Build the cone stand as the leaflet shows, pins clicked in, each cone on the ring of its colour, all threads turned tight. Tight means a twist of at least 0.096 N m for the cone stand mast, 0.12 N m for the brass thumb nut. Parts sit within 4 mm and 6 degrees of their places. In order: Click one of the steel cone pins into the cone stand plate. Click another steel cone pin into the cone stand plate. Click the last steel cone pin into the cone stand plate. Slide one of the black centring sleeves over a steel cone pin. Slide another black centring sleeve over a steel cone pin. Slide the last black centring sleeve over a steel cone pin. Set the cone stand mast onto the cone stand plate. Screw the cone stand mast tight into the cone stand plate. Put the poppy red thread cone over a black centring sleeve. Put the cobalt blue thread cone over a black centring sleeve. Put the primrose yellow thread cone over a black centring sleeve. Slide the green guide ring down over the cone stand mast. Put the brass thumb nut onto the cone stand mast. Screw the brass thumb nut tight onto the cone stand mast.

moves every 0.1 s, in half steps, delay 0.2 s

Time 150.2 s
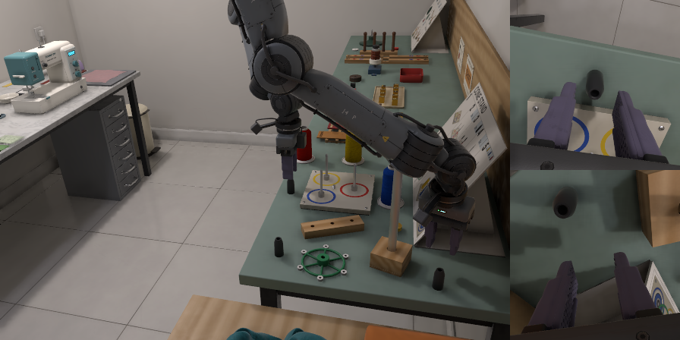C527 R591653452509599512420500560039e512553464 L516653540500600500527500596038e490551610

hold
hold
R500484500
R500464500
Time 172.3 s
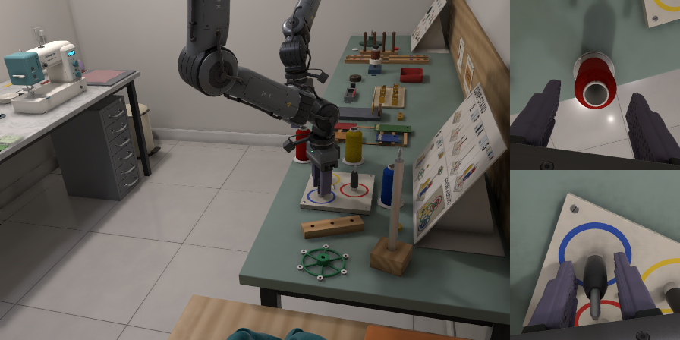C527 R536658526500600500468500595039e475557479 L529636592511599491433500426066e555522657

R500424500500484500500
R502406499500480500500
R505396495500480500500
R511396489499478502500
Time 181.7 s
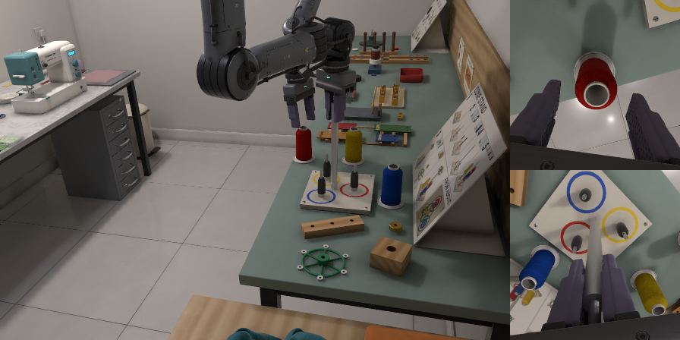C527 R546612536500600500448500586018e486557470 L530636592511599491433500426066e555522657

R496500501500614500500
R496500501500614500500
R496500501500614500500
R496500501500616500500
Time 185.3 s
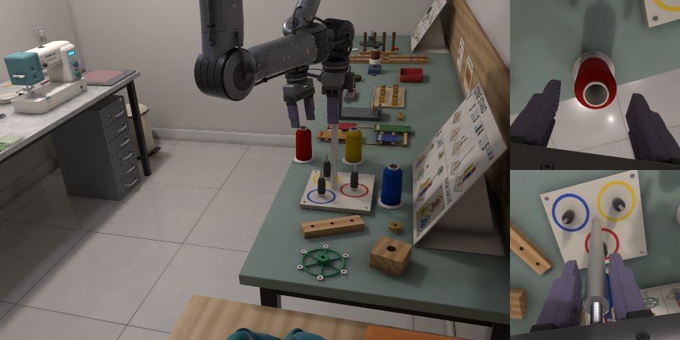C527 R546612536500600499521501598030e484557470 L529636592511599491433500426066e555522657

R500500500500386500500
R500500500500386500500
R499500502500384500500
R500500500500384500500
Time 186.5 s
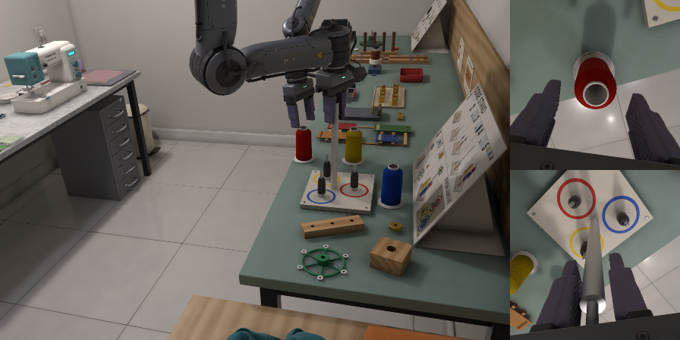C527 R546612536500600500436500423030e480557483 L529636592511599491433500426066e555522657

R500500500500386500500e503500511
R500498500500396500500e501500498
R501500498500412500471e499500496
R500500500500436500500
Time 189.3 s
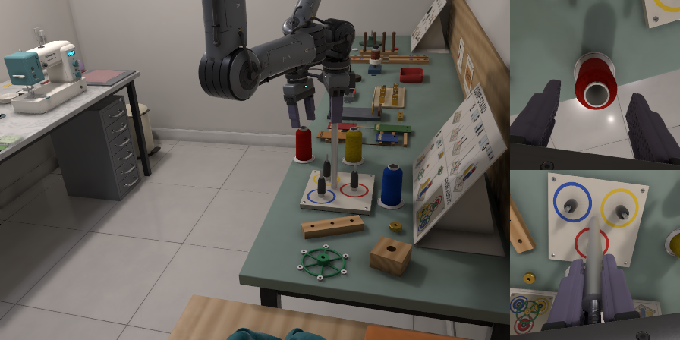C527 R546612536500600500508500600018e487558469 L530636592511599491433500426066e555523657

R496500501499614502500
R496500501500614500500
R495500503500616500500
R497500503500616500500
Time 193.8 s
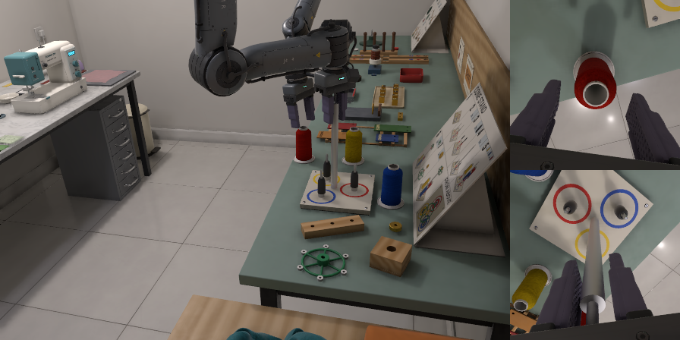C527 R546612536500600500420500440030e480557481 L529636592511599491433500426066e555523657

R499500502500384500500e503498513
R501500498500386500500e500500500
R499500498500396500500e501500498
R500500500500412500471e500500500
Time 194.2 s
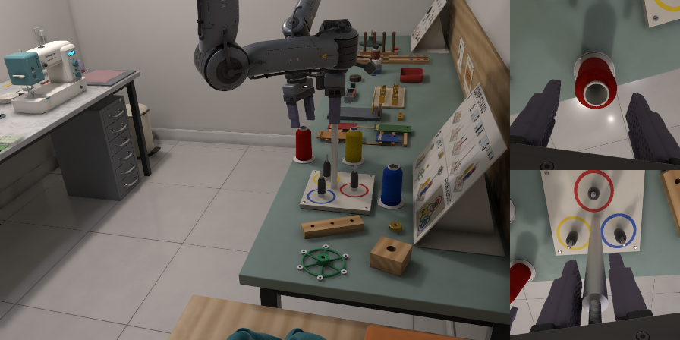C527 R546612536500600500497500400030e481557488 L529636592511599491433500426066e555523657

R500500500500436500500
R500500500500462500500e499502496
R499500502500494500500
R500500500500524500500
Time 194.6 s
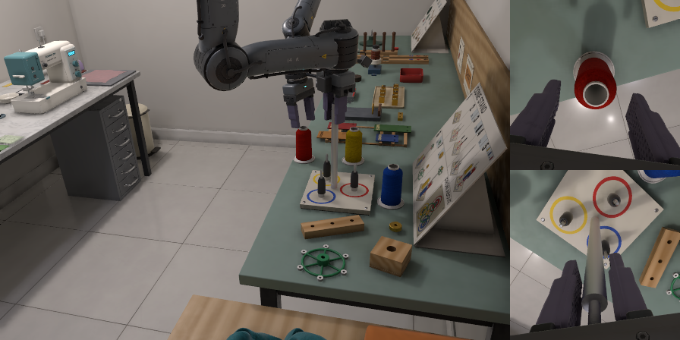C527 R546612536500600500559500419030e481557489 L529636592511599490433500426066e555523657

R499500502500554500500
R499500502500578500500
R500500500500596500500
R500500500500610500500
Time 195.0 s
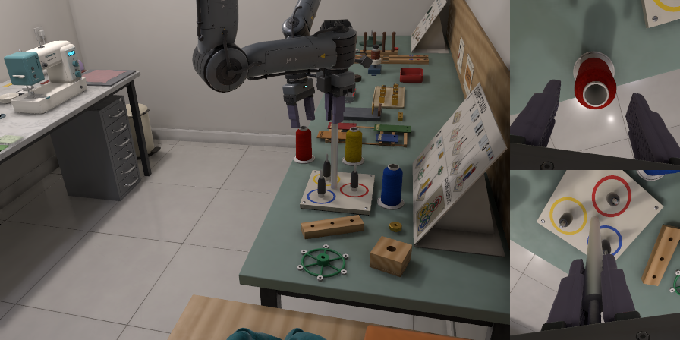C527 R546612536500600500546500411018e480557486 L529636592511599491433500426066e555523657

R500500500500616500500
R500500500500616500500
R501500498498616499500
R501500498498616499500
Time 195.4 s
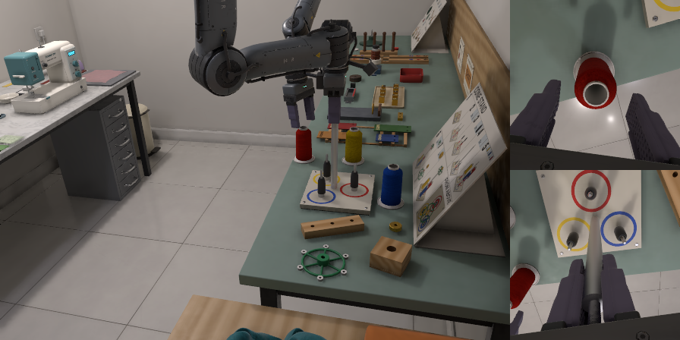C527 R546613536500600500468500405018e480557480 L529636592511599491433500426066e555522657

R501500498498616499500
R499500498498616499500
R499500498500616500500
R499500498499616502500
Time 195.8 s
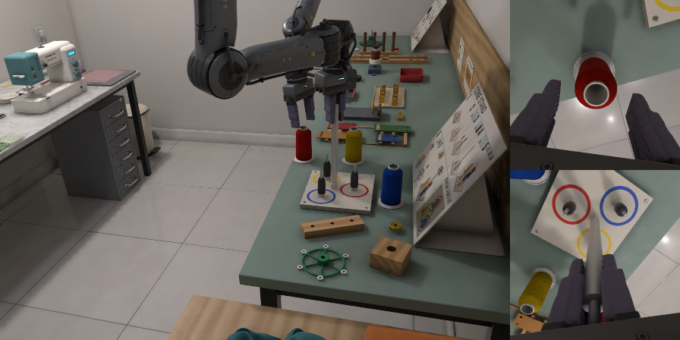C527 R546613536500600500406500465018e480558475 L530636592511599491433500426066e555522657

R497500497499616502500
R497500497499616502500
R497500497499614502500
R496500499499614502500
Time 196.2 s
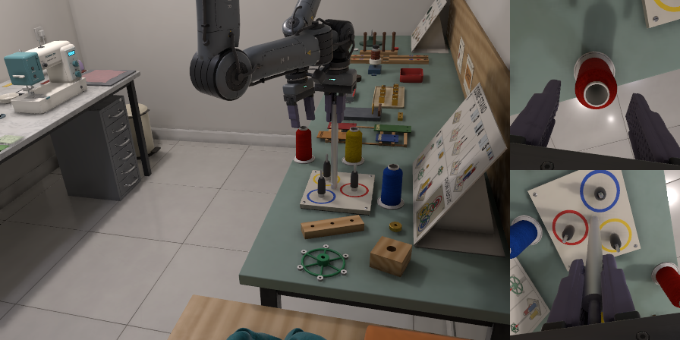C527 R546613536500600500414500551018e482558472 L530636592511599491433500426066e555523657

R496500499499616502500
R494500498499616502500
R494500498499616502500
R494500500499616502500
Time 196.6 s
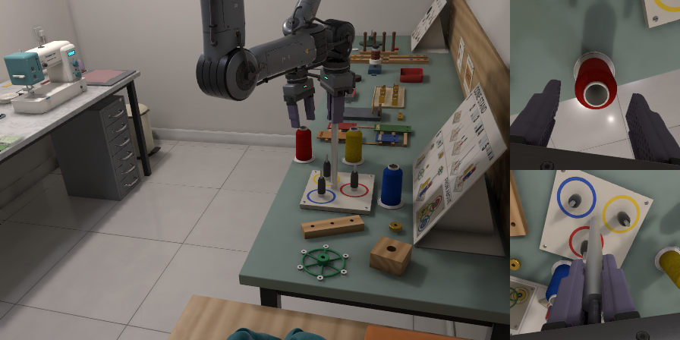C527 R546613536500600500485500599018e485558470 L530636592511599491433500426066e555523657

R496500501499616502500
R496500501499616502500
R496500501500614500500
R496500501500614500500
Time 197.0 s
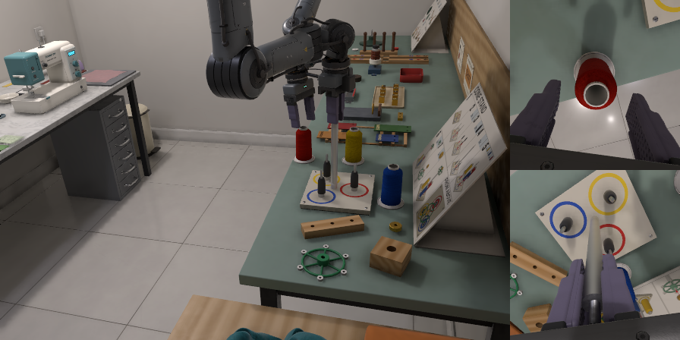C527 R546613536500600500568500573018e490558469 L530636592511599491433500426066e555523657

R497500503500616500500
R497500503500616500500
R498500501500616500500e515498504
R499500502500614500500e502500501
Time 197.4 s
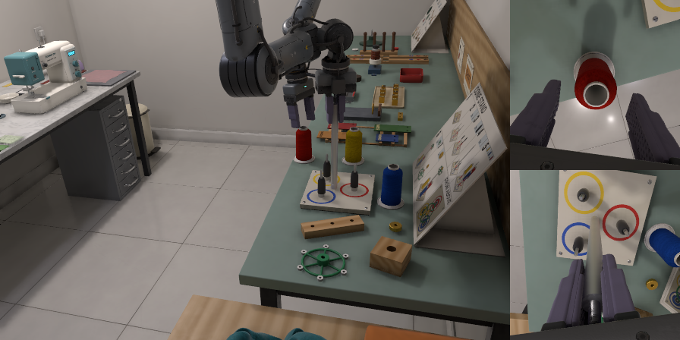C527 R546613536500600500600500494018e496557470 L530636592511599491433500426066e555523657

R499500502500604500500e500500500
R499500502500588500512
R499500502500564500500
R500500500500540500500e498500499
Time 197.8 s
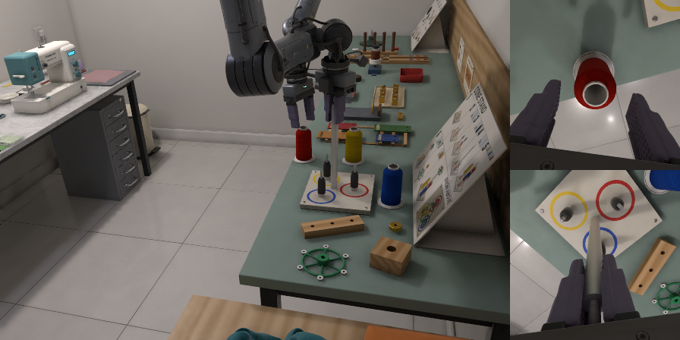C527 R546613536500600500561500421018e498557471 L529636592511599490433500426066e555523657

R500500500500518500500
R500500500
R502500501500500500500
hold
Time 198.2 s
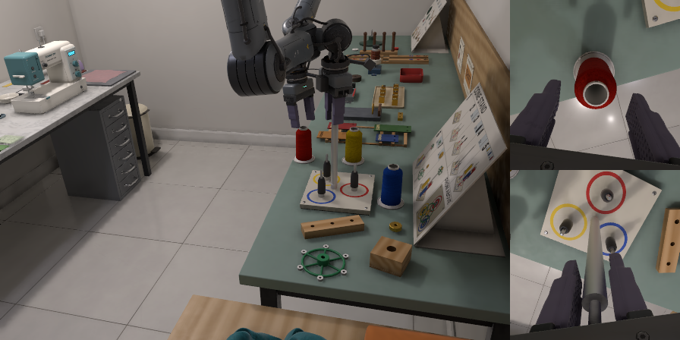C527 R545613536500600500531500405030e499557471 L529636592511599491433500426066e555523657

hold
hold
R500498500500486500500
R500498500500470500500
R498500499500446500500
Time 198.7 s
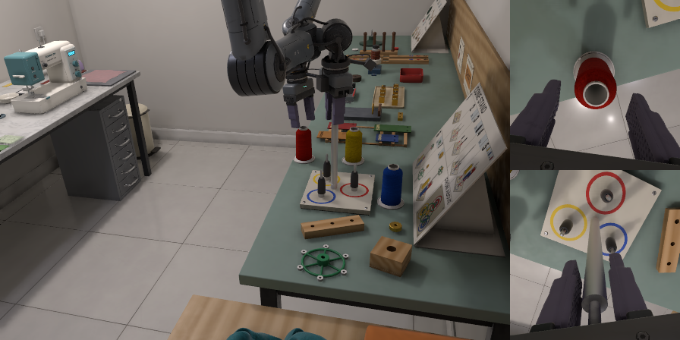C527 R546613536500600500533500405030e499557471 L529636592511599491433500426066e555523657

R498502499500422500500
R500500500500402500500
R500500500502390501500
R500500500502386501500
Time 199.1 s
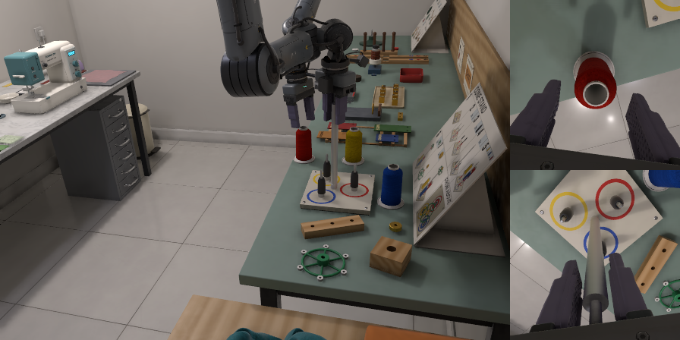C527 R545613536500600499573500431030e496557470 L529636592511599491433500426066e555523657

R500500500500384500500
R500500500500384500500
R500500500502384501500
R500500500502384501500
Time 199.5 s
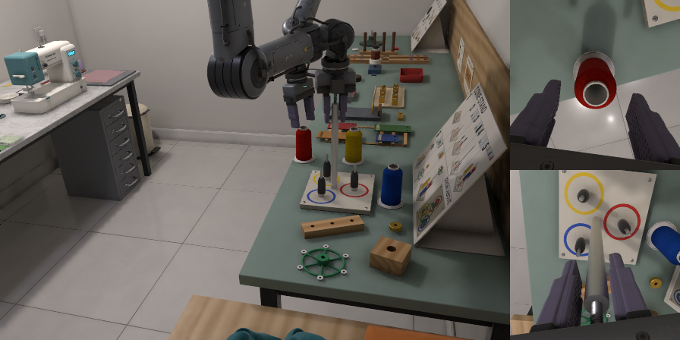C527 R546613536500600499599500513030e490558469 L529636592511599491433500426066e555523657

R500500500500384500500
R500500500500384500500
R502500501500386500500
R499500502502386501500
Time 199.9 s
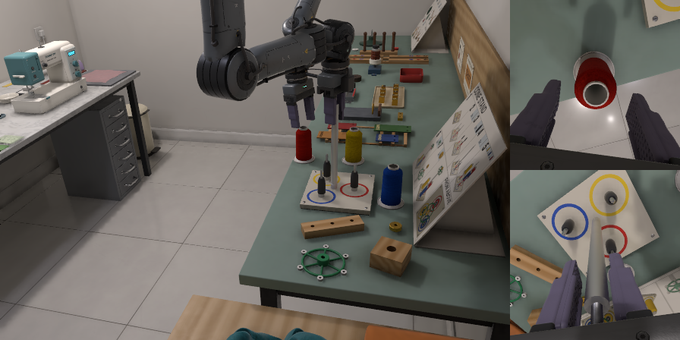C527 R546613536500600499553501585030e485558470 L529636592511599491433500426066e555523657

R500498500502384501500
R500500500500384500500
R500500500500384500500
R500500500500384500500
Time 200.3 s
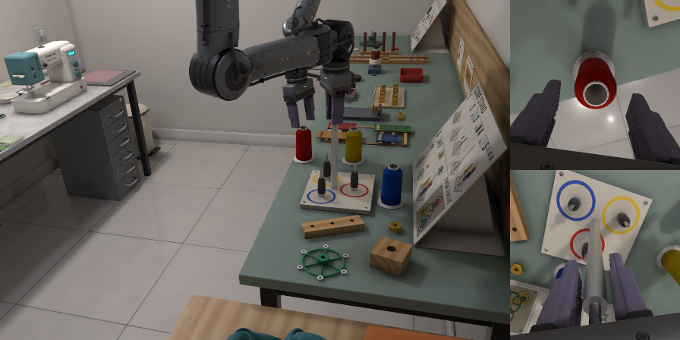C527 R546613536500600500467500595030e481557472 L529636592511599491433500426066e555523657

R500500500500384500500
R500500500500384500500
R500500500500386500500
R500500500500386500500
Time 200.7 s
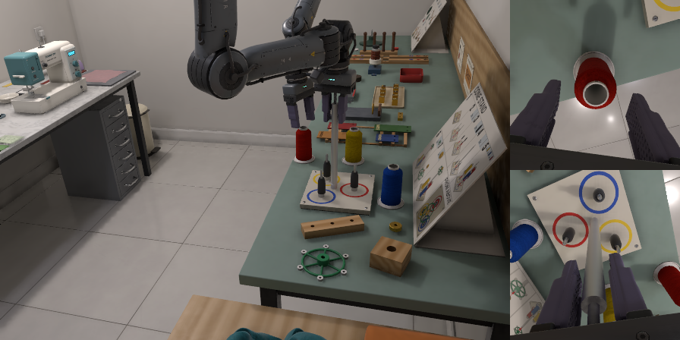C527 R546613536500600500406500534030e480558475 L529636592511599491433500426066e555523657

R500500500500384500500
R499500502500384500500
R500500500500384500500
R500500500500384500500
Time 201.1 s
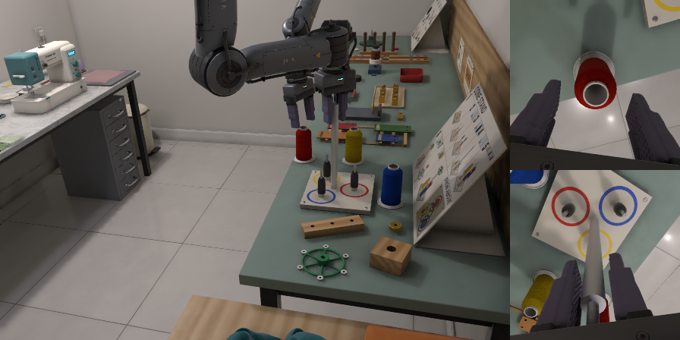C527 R546613536500600500414500449030e480558480 L529636592511599491433500426066e555523657

R500500500500384500500
R500500500500384500500e504498524
R500500500500386500500e501498511
R500500500498396499500e499500502
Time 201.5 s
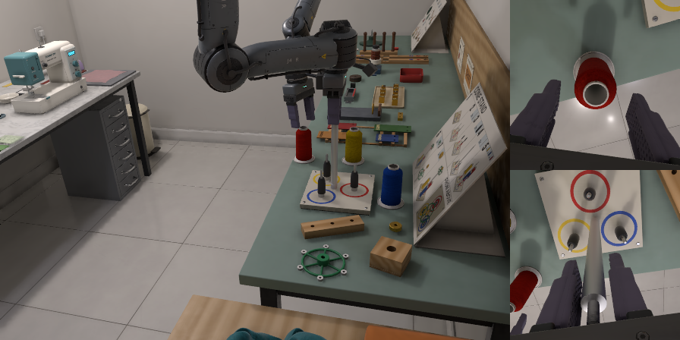C527 R546613536500600500486501401030e481557487 L529636592511599491433500426066e555523657

R500500500500412500471e499500502
R500500500500436500500e500500500
R500500500500462500500e499500496
R500500500500494500500
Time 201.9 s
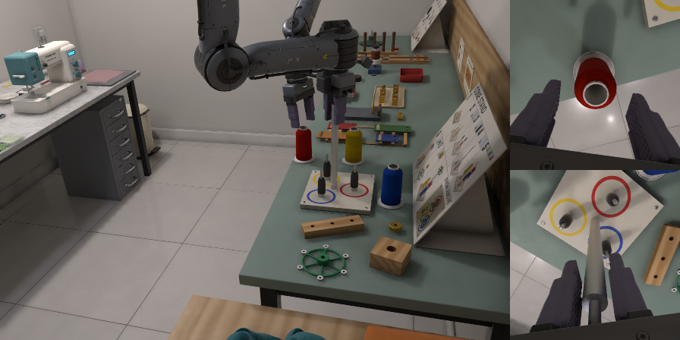C527 R546613536500600500556500417030e481557488 L529636592511599491433500426066e555523657

R500500500500524500500
R500500500500554500500
R500500500500578500500
R500500500500598500500
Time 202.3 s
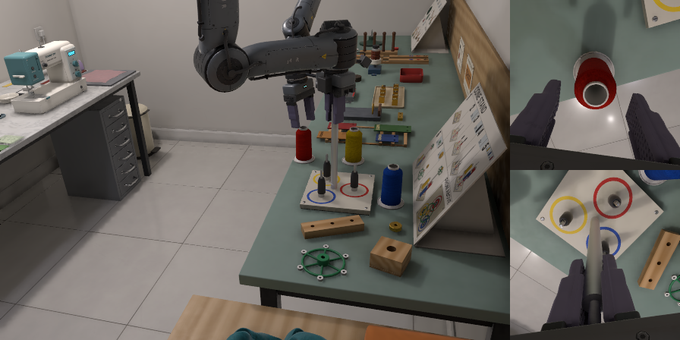C527 R546613536500600500553500415018e481557487 L529636592511599491433500426066e555523657

R500500500500610500500
R500500500500614500500
R500500500500616500500
R500500500500618500500
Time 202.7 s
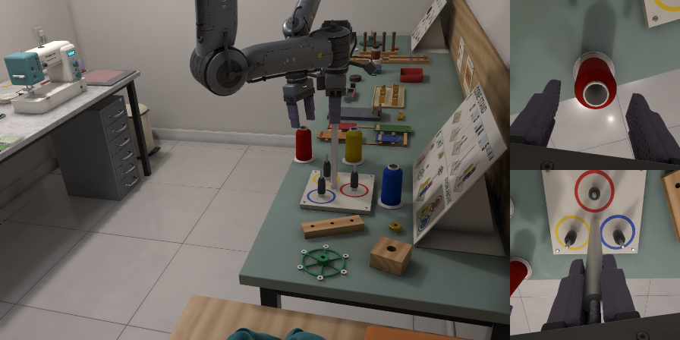C527 R546613536500600500479500402018e480558482 L529636592511599491433500426066e555523657

R501500498500616500500
R499500498500616500500
R499500498500616500500
R499500498500616500500
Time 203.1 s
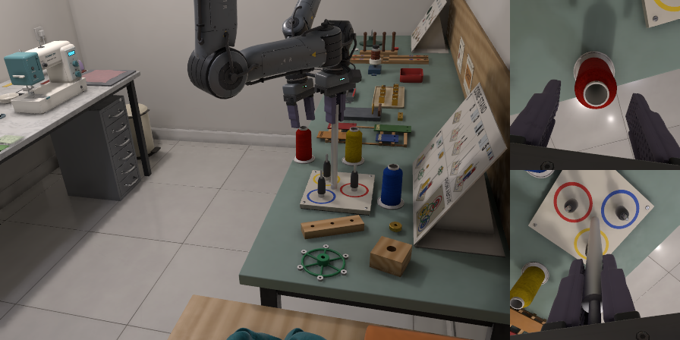C527 R546613536500600500411500455018e480558476 L529636592511599491433500426066e555523657

R499500498500616500500
R499500498500616500500
R497500497500616500500
R496500499499616502500
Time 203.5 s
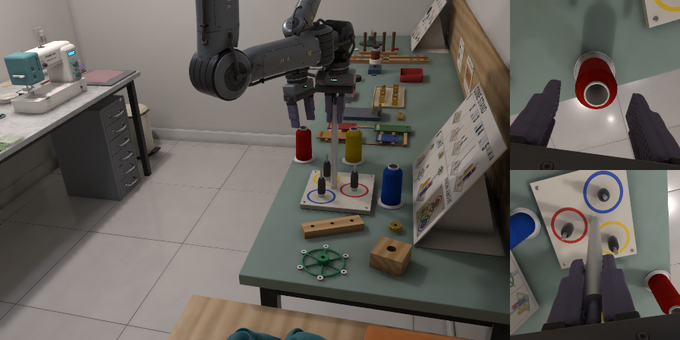C527 R546613536500600500409500541018e481558472 L530636592511599491433500426066e555523657

R496500499499616502500
R496500499499614502500
R496500499499614502500
R496500499499616502500
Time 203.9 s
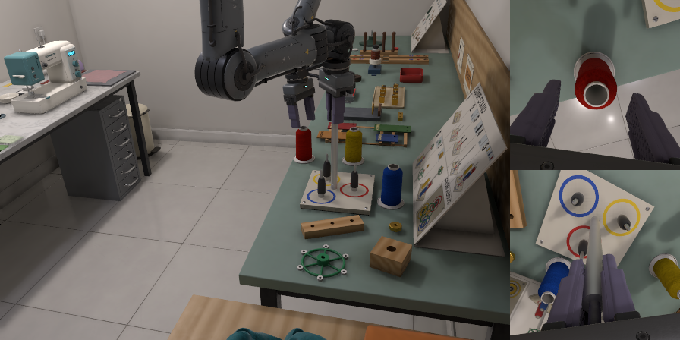C527 R546613536500600500475500597018e484558470 L530636592511599491433500426066e555523657

R496500501499616502500
R496500501500616500500
R496500501500616500500
R496500501500616500500
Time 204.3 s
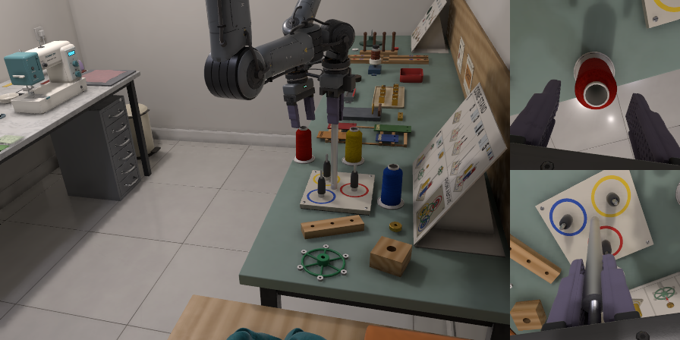C527 R546613536500600500559500581018e489558469 L530636592511599491433500426066e555523657

R498500501500614500500 L500502500
R498500501500614500500 L500514500
R498500501500616500500 L498530499
R498500501500616500500e517498507 L497548497
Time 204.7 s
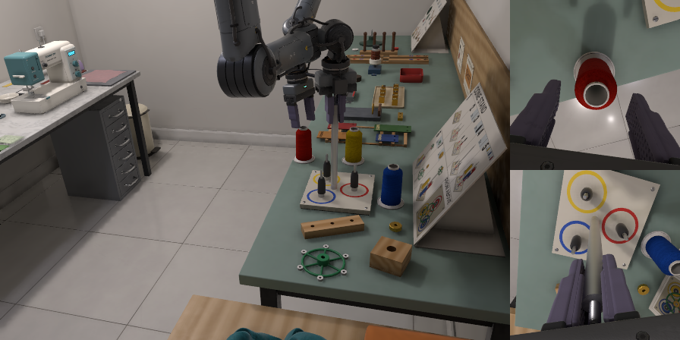C527 R546613536500600500600500505018e494557470 L530637592511599491433500426066e555523657

R498500501500614500500e501500502 L499558498498500499500
R498500501500604500500e500500500 L498546499
R500500500500590500500 L500526500500500500476
R500500500500566500500 L500512500
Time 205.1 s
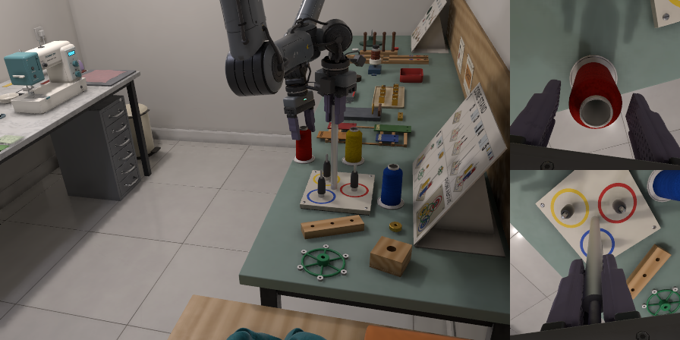C527 R546613536500600500569500428018e498557471 L530648592511599490433500425066e555528652

R500500500500544500500e500500500 L500506500
R500500500500526500500
R500500500500514500500
R500500500500508500500
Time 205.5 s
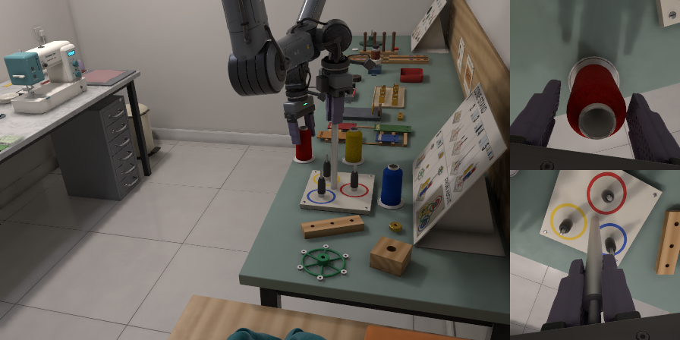C527 R546613536500600500532500405018e499557471 L530650592511599490433500425060e554530650

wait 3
L500502500500500500504
hold
hold
R500500500500500500521
hold
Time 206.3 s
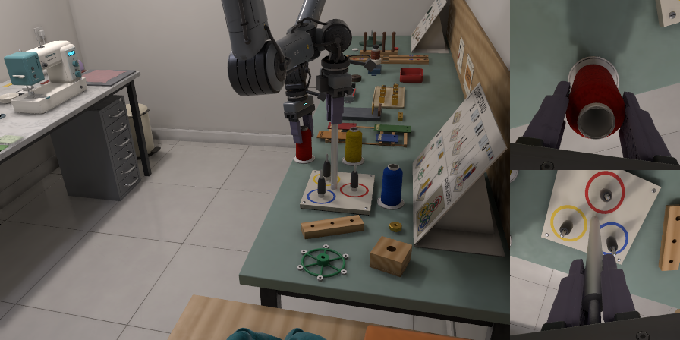C527 R546613536500600500528500404018e499557471 L530650592511599490433500425049e554530650

hold
hold
hold
hold
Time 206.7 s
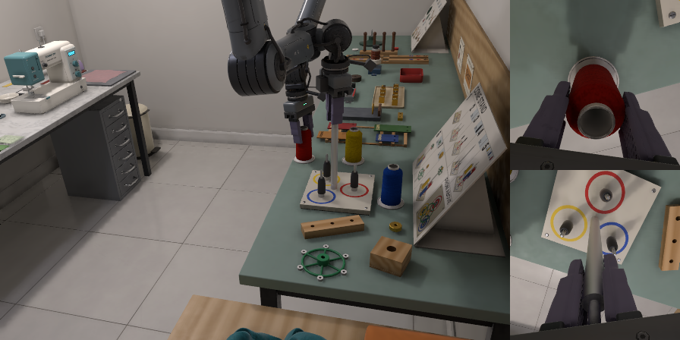C527 R546613536500600500528500404027e499557471 L530650592511599490433500425049e554530650

hold
hold
R500500500500488500500
R500500500500472500500
R500500500500448500500
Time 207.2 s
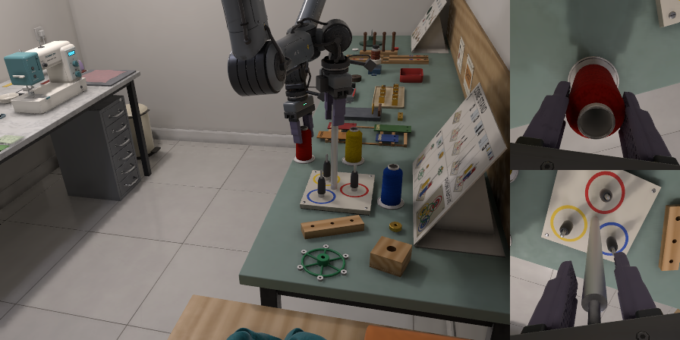C527 R546613536500600500529500404039e499557471 L530650592511599490433500425049e554530650

R500500500500424500500
R500500500500406500500
R498500499500394500500
R498500499500388500500
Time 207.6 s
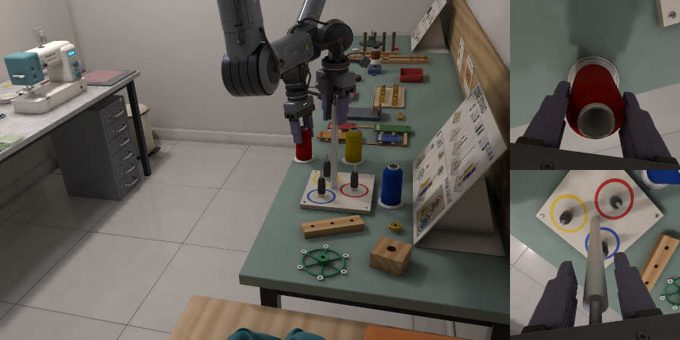C527 R546613536500600500569500427039e496557471 L530650592511599490433500425049e554530650

R500500500502388501500
R500500500502388501500
R500500500500388500500
R501500498500388500500
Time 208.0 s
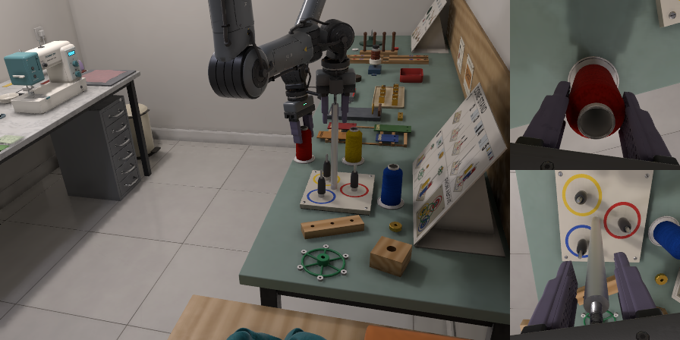C527 R546613536500600500600500504039e491558470 L530650592511599490433500425049e554530650

R500500500502390501500
R500500500502400501500
R500498500500414500462
R500500500500438500500
